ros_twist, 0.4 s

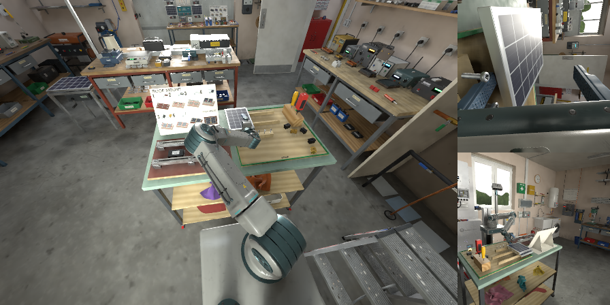R 759 -85 107, 97 -1 -26, 26 0 97, 110. Base. Camera 0 137 738, 64 -11 -76, -17 -99 0

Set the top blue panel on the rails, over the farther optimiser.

twist: {linear: {x: 0.056, y: -0.001, z: 0.017}, angular: {x: 0.00, y: 0.00, z: 0.00}}
gripper: {position: 0.110}
cmd_vel: {linear: {x: 0.000, y: 0.000}, angular: {z: 0.000}}
